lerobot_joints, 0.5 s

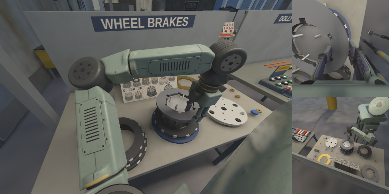R joints 7 115 68 115 63 99 -22, 358 -374 168, 8 -3 -100, -95 29 -9, 46. Torso joints 618. Base. Head -34 40. Camera 227 -48 507, 63 -43 -64, -56 -83 0
{"j1.pos": 7.4, "j2.pos": 115.0, "j3.pos": 68.3, "j4.pos": 115.1, "j5.pos": 62.7, "j6.pos": 99.0, "j7.pos": -21.9, "grip.pos": 39, "t1.pos": 617.9, "forward.pos": 0.0, "left.pos": 0.0, "turn_left.pos": 0.0, "pan.pos": -34.3, "tilt.pos": 40.0}

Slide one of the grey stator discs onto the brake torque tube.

{"j1.pos": 8.7, "j2.pos": 112.6, "j3.pos": 67.8, "j4.pos": 116.5, "j5.pos": 65.7, "j6.pos": 100.8, "j7.pos": -24.0, "grip.pos": 29, "t1.pos": 617.6, "forward.pos": 0.1, "left.pos": -0.1, "turn_left.pos": 0.0, "pan.pos": -34.3, "tilt.pos": 40.0}
